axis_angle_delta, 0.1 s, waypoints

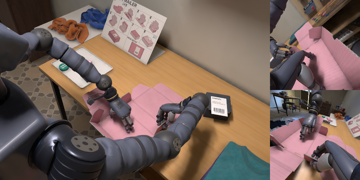R 552 -211 834, -40 6 -92, 14 99 0, 7, tips 15 32 125, 21 58 126, 4 51 126, -13 51 121, -28 53 109. L 465 -36 795, 2 -3 -100, 11 99 -3, 96, tips 15 11 122, 24 -106 124, 6 -105 126, -10 -40 66, -21 -39 59. Base. Camera -72 -449 1752, 58 37 -73, 57 -82 4

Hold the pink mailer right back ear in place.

right position: 0.3 -0.1 -0.3; rotation: 0.42 0.91 0.00 0.2; gripper: 0.1; thumb: 0.0 0.5 -0.1; index: 0.0 -0.5 -0.1; middle: 0.0 0.0 0.0; ring: 0.0 0.0 0.0; little: 0.0 0.1 0.0
left position: -0.1 0.2 -1.9; rotation: 0.86 0.47 0.19 1.7; thumb: 0.0 -0.4 0.1; index: 0.0 0.0 0.0; middle: -0.3 -0.7 0.0; ring: 0.0 0.0 0.1; little: 0.0 0.0 -0.1
base: 0.0 0.0 0.0
